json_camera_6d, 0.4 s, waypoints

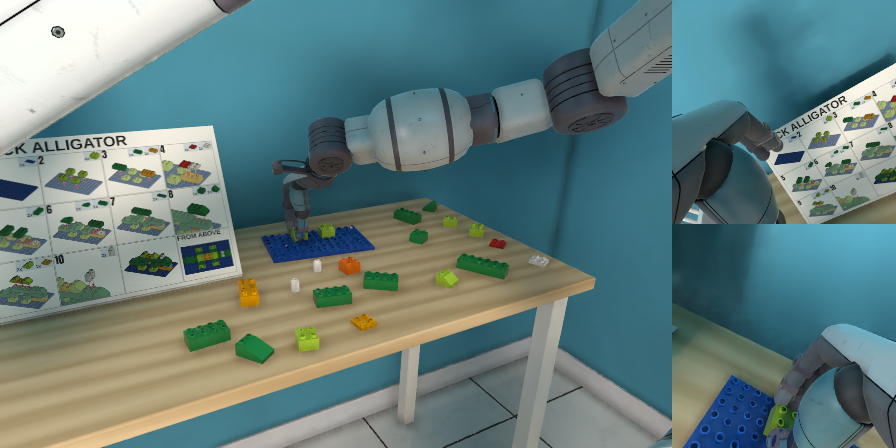R -86 8 1136, -7 90 42, -33 -42 84, 25, tips 21 36 153, 30 81 155, 6 82 154. L -410 -189 645, -1 93 37, 53 32 -78, 119, tips 21 14 152, 30 -130 154, 6 -130 154. Base. Camera 1199, 1 -93 -37
{"right": {"position": [-0.086, 0.008, 1.136], "rotation": [-0.942, 0.077, -0.326, -0.327, -0.424, 0.845], "gripper": 0.025, "thumb": [0.021, 0.036, 0.153], "index": [0.030, 0.081, 0.155], "middle": [0.006, 0.082, 0.154]}, "left": {"position": [-0.410, -0.189, 0.645], "rotation": [0.845, -0.187, 0.501, 0.534, 0.318, -0.783], "gripper": 0.119, "thumb": [0.021, 0.014, 0.152], "index": [0.030, -0.130, 0.154], "middle": [0.006, -0.130, 0.154]}, "base": [0.000, 0.000, 0.000]}

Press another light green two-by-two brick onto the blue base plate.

{"right": {"position": [-0.086, 0.009, 1.136], "rotation": [-0.942, 0.077, -0.326, -0.327, -0.423, 0.845], "gripper": 0.011, "thumb": [0.022, 0.044, 0.152], "index": [0.029, 0.076, 0.154], "middle": [0.006, 0.079, 0.154]}, "left": {"position": [-0.412, -0.190, 0.647], "rotation": [0.845, -0.187, 0.501, 0.534, 0.317, -0.784], "gripper": 0.119, "thumb": [0.021, 0.014, 0.152], "index": [0.030, -0.130, 0.154], "middle": [0.006, -0.130, 0.154]}, "base": [0.000, 0.000, 0.000]}
